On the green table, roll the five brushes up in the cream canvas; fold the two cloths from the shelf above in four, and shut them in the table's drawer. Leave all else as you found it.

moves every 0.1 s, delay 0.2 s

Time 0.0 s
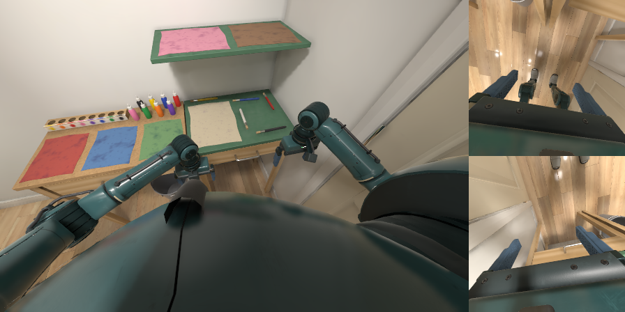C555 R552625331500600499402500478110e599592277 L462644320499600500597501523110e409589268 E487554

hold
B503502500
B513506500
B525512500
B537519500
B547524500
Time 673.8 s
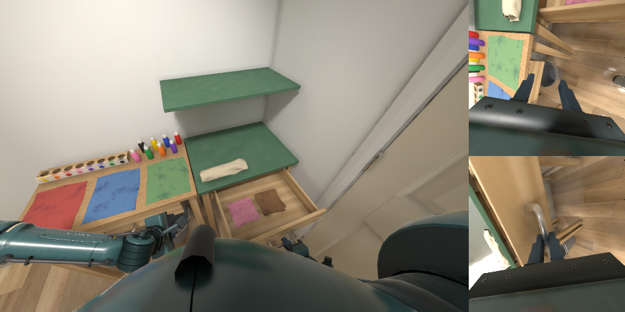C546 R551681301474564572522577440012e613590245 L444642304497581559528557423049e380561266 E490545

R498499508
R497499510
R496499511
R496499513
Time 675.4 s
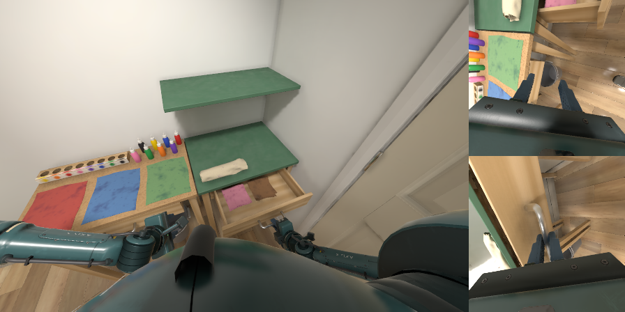C546 R543681322474565572523576440012e606596255 L444642304497581559528557423049e381561266 E490545

R494499519
R494499519
R494499519
R494499519
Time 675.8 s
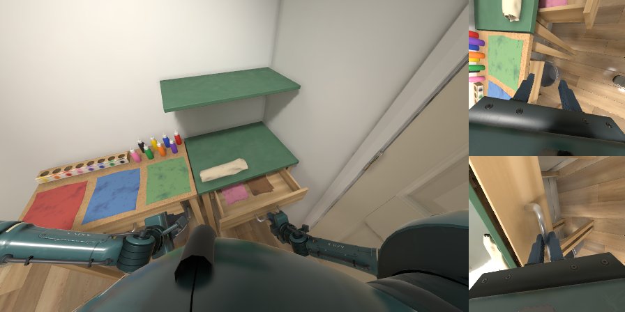C546 R540681329474565572523576440012e603597260 L444642304497581559528557423049e381561266 E490545

R494499519
R494499519
R494499519
R494499519
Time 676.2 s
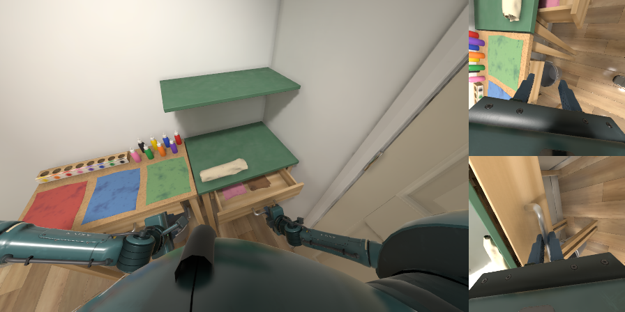C546 R536681338474565572523576440012e599599265 L444642304497581559528557423049e381561266 E490545

R494499519
R494499519
R494499519
R494499519
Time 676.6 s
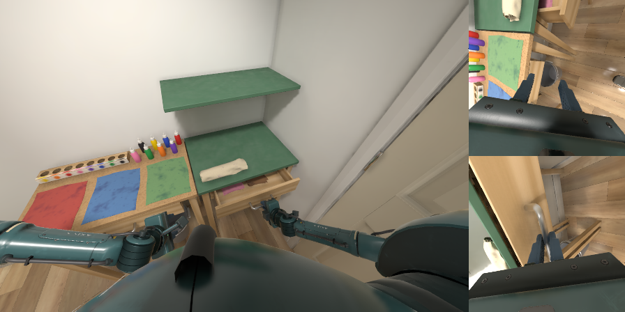C546 R534681345474565572523576440012e595600270 L444642304497581559528557423049e381561266 E490545

R494499518
R495499518
R495499517
R496499515
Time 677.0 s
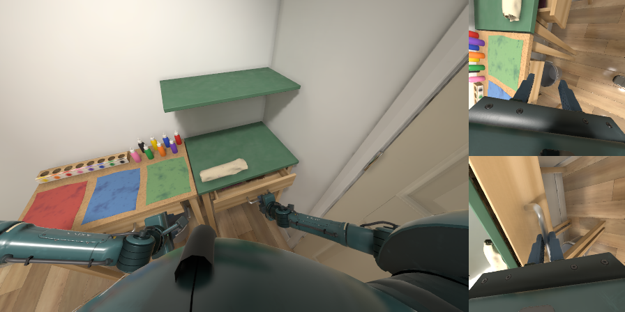C546 R531681352474565572523576440012e590600275 L444642304497581559528557423049e381561266 E490545

R497499513
R497499512
R497499511
R498499510
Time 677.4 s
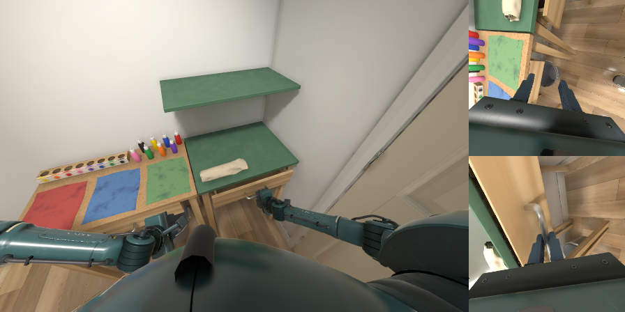C546 R529681358474565572523576440012e587600278 L444642304497581559528557423049e381561266 E490545

R498499509
R499499508
R499499506
R500499505
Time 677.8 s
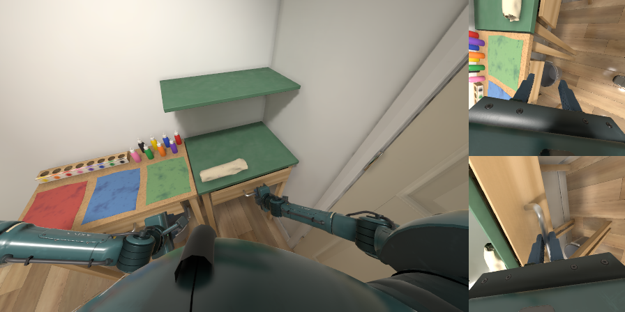C546 R527681361474565572523576440012e585600280 L444642304497581559528557423049e381561266 E490545

hold
hold
hold
hold
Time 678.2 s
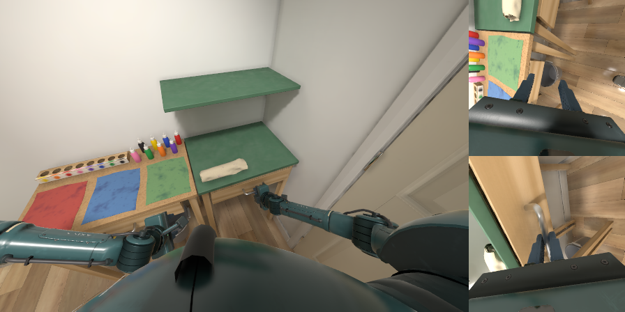C546 R527681363474564572523577440012e584600281 L444642304497581559528557423049e381561266 E490545

R501499503
R500499504
R500499505
R500499505
R500499505
R500499504
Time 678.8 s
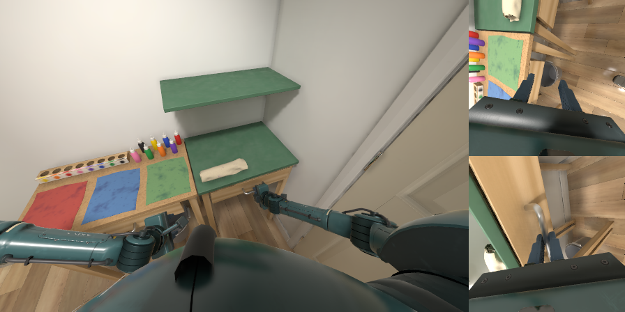C546 R526681364474564572523577440012e583600282 L444642304497581559528557423049e381561266 E490545

R500499504
R500499504
R500499504
R500499504
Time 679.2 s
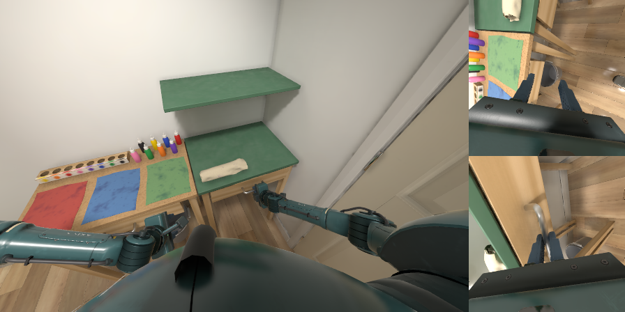C546 R526681365474564572523576440012e582600283 L444642304497581559528557423049e381561266 E490545

R500499505
R500499505
R500499506
R500501500500500500500
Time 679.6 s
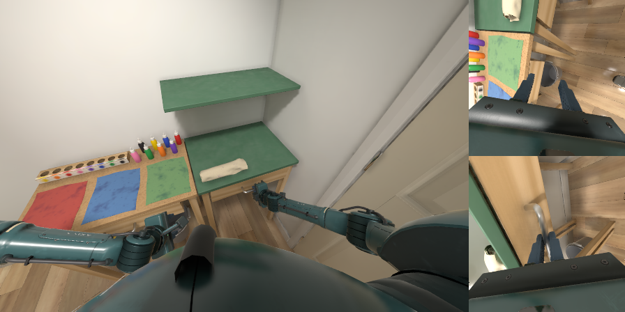C545 R525681366474564572523576440012e581600283 L444642304497581559528557423049e380561266 E490545

R501500501
hold
hold
hold
hold
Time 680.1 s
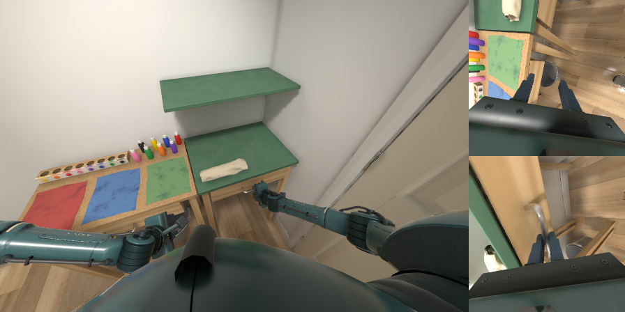C546 R525681366474564572523576440012e581600283 L444642304497581559528557423049e380561266 E490545

R500500500
hold
hold
hold
hold
R500500500500500500519
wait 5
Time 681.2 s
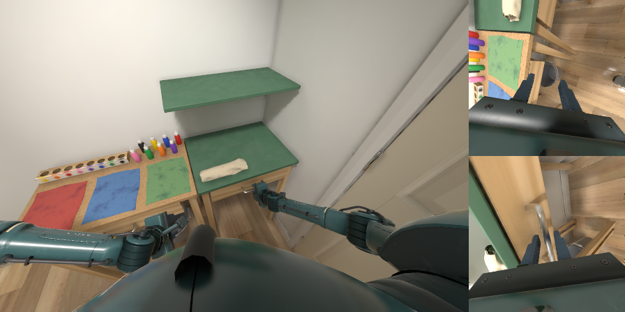C546 R525681366474564572523577440031e581600283 L444642304497581559528557423049e380561266 E490545

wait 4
R500501499500501501500
hold
hold
hold
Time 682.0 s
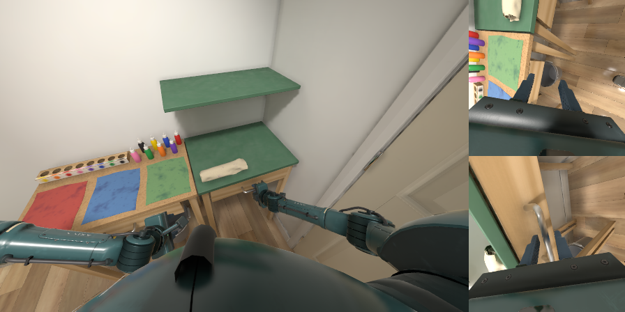C546 R525681365474564572522577440031e581600283 L444642304497581559528557423049e380561266 E490545

R501498499
R503495497
R504493494
R504491491
R504490489
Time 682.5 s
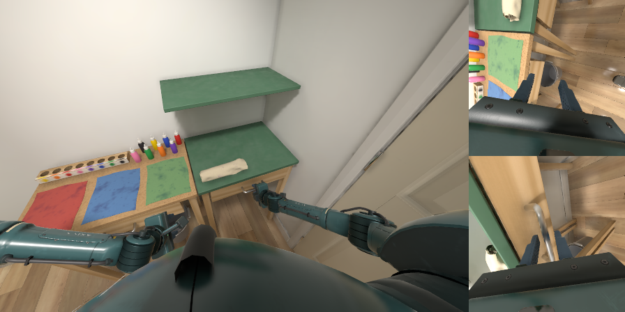C546 R526680365474564572522577440031e583600282 L444642304497581559528557423049e381561266 E490545

R505489488500500500508 L500500500500500500506
R504487486
R504485483498500499522 L500500500500500500516
R504483480497500499500
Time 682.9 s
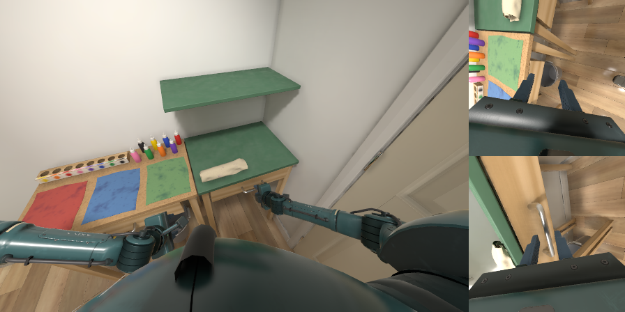C546 R528676361474564572522577440031e589598280 L444642304497581559528557423049e381561266 E490545

R504481478497500499519 L500500500500500500512
R504482476497500499500
R503483477497500499519 L500500500500500500512
R503486479497500499500
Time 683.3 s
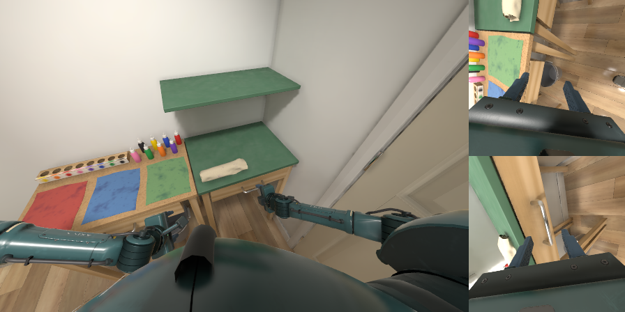C546 R529669352475567570523574437062e597593278 L444642304497581559528557423074e380561266 E490545

R503489480497500499518 L500500500500500500512
R504491481497500499500
R504493481497500499516 L500500500500500500512
R503493481497500499500
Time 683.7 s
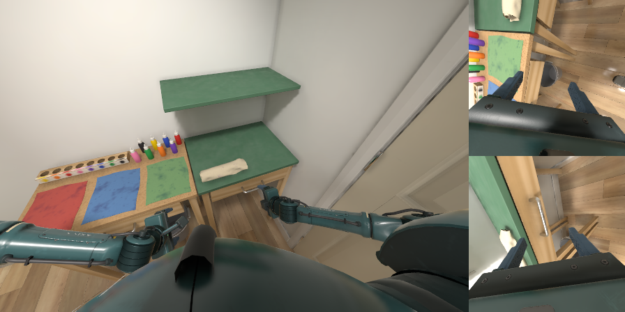C546 R531663343476570567524571434089e604589276 L444642304497581559528557423095e380561266 E490545

R503493483498500499508 L500500500500500500504
R501495487
R501497491499500499500
hold
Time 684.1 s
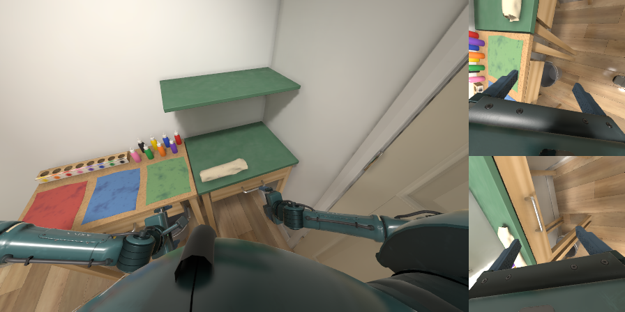C546 R532659335477573564525568431110e608586274 L444642304497581559528557423109e380561266 E490545

hold
hold
R500500500
hold
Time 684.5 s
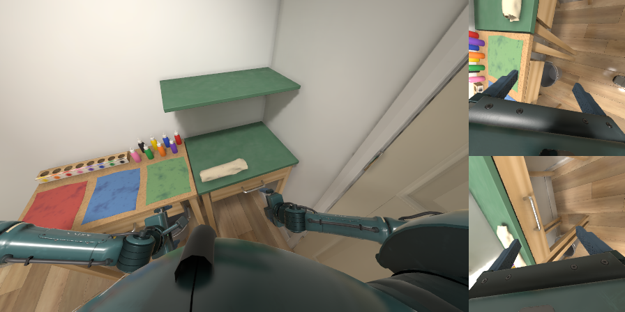C546 R533659333478574563526567430110e609586273 L444642304497581559528557423109e380561266 E490545

hold
hold
hold
hold
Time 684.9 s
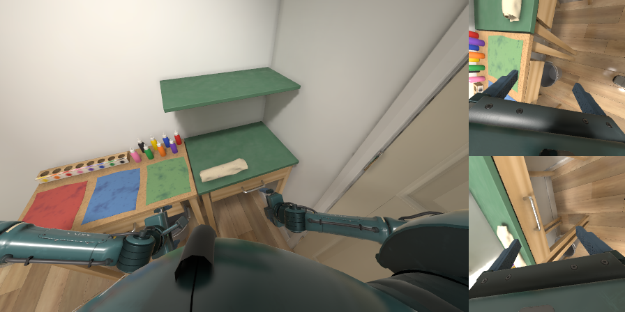C546 R533658333477574563526567430110e609586273 L444642304497581559528557423109e380561266 E490545

hold
hold
hold
hold
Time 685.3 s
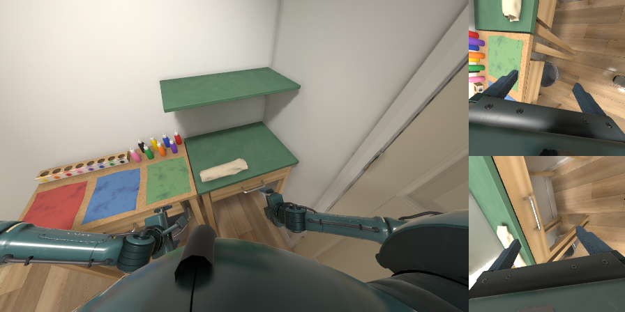C546 R533659333477574563526567430110e609586273 L444642304497581559528557423109e380561266 E490545

done
